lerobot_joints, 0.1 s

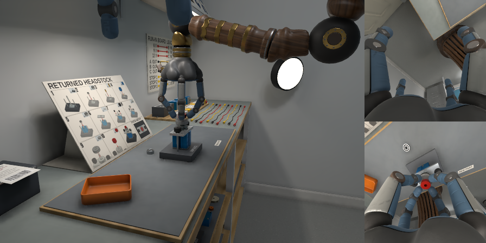R joints 3 3 15 103 -1 -105 154, 534 -385 157, 0 0 -100, -99 -13 0, 33, tips 0 -26 179, 26 -1 179, 0 26 179, -26 0 179. L joints -66 62 96 120 -63 -99 37, 559 205 368, 0 0 -100, 0 -100 0, 195, tips 0 110 179, 110 0 179, 0 -110 179, -110 0 179. Torso joints 682. Base. Camera 412 435 322, 14 -96 -23, -99 -15 0
{"right_j1.pos": 3.2, "right_j2.pos": 2.7, "right_j3.pos": 15.0, "right_j4.pos": 102.5, "right_j5.pos": -0.6, "right_j6.pos": -104.8, "right_j7.pos": 154.1, "right_grip.pos": 17, "right_thumb_x.pos": 0.0, "right_thumb_y.pos": -26.3, "right_thumb_z.pos": 178.9, "right_index_x.pos": 26.3, "right_index_y.pos": -0.5, "right_index_z.pos": 178.9, "right_middle_x.pos": -0.3, "right_middle_y.pos": 26.2, "right_middle_z.pos": 178.7, "right_ring_x.pos": -25.7, "right_ring_y.pos": 0.0, "right_ring_z.pos": 178.7, "left_j1.pos": -65.7, "left_j2.pos": 62.2, "left_j3.pos": 95.7, "left_j4.pos": 119.8, "left_j5.pos": -62.9, "left_j6.pos": -98.9, "left_j7.pos": 36.7, "left_grip.pos": 100, "left_thumb_x.pos": 0.0, "left_thumb_y.pos": 109.7, "left_thumb_z.pos": 178.9, "left_index_x.pos": 109.8, "left_index_y.pos": 0.0, "left_index_z.pos": 178.8, "left_middle_x.pos": 0.0, "left_middle_y.pos": -109.8, "left_middle_z.pos": 178.8, "left_ring_x.pos": -109.8, "left_ring_y.pos": 0.0, "left_ring_z.pos": 178.8, "t1.pos": 681.5, "forward.pos": 0.0, "left.pos": 0.0, "turn_left.pos": 0.0}

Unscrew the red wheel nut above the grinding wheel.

{"right_j1.pos": 3.2, "right_j2.pos": 2.7, "right_j3.pos": 15.0, "right_j4.pos": 102.5, "right_j5.pos": -0.6, "right_j6.pos": -104.8, "right_j7.pos": 154.7, "right_grip.pos": 17, "right_thumb_x.pos": 0.0, "right_thumb_y.pos": -26.4, "right_thumb_z.pos": 178.9, "right_index_x.pos": 26.0, "right_index_y.pos": -0.5, "right_index_z.pos": 179.2, "right_middle_x.pos": -0.4, "right_middle_y.pos": 26.3, "right_middle_z.pos": 178.6, "right_ring_x.pos": -25.9, "right_ring_y.pos": 0.0, "right_ring_z.pos": 178.7, "left_j1.pos": -65.7, "left_j2.pos": 62.2, "left_j3.pos": 95.7, "left_j4.pos": 119.8, "left_j5.pos": -62.9, "left_j6.pos": -98.9, "left_j7.pos": 36.6, "left_grip.pos": 100, "left_thumb_x.pos": 0.0, "left_thumb_y.pos": 109.7, "left_thumb_z.pos": 178.9, "left_index_x.pos": 109.8, "left_index_y.pos": 0.0, "left_index_z.pos": 178.8, "left_middle_x.pos": 0.0, "left_middle_y.pos": -109.8, "left_middle_z.pos": 178.8, "left_ring_x.pos": -109.8, "left_ring_y.pos": 0.0, "left_ring_z.pos": 178.8, "t1.pos": 681.5, "forward.pos": -0.2, "left.pos": 0.0, "turn_left.pos": 0.0}
